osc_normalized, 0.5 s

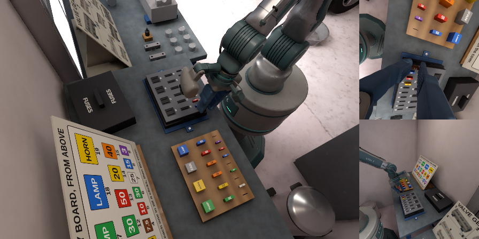R 397 154 951, 26 5 -97, 96 13 26, 18. Camera 602 475 1524, -19 -45 -88, -96 26 7

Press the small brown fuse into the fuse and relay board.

[0.082, -0.474, -0.027, 0.007, 0.007, -0.008, 0.70]
